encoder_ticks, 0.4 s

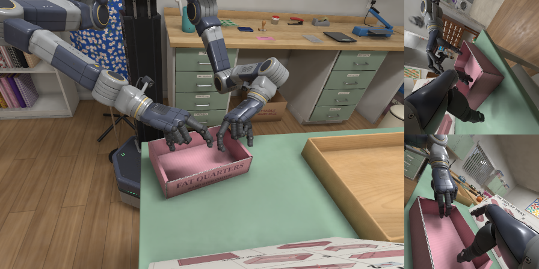R joints 40 96 -111 84 -16 5 113, 624 -52 902, 35 38 -86, 58 63 51, 96, tips 15 -12 123, 24 102 126, 7 106 125, -10 40 66, -22 39 59. L joints 11 47 -12 72 52 -89 -88, 616 103 848, 45 -11 -88, 5 99 -9, 84, tips 15 2 125, 24 -97 126, 6 -97 126, -10 -40 66, -22 -39 60. Torso joints 470. Base. Camera 1032 -237 1310, -68 36 -64, 41 91 8
2498,3137,787,3007,1863,2102,3329,96,15,-12,123,24,102,126,7,106,125,-10,40,66,-22,39,59,2171,2584,1907,2863,2641,1038,1044,84,15,2,125,24,-97,126,6,-97,126,-10,-40,66,-22,-39,60,470,0,0,2048

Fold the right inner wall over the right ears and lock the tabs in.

2629,3148,829,3212,1861,1958,3311,96,15,-13,122,24,106,125,7,107,125,-10,40,66,-21,39,59,2183,2612,2005,2912,2758,954,1202,96,15,12,123,23,-106,125,6,-106,126,-10,-40,67,-21,-39,60,470,0,0,2048
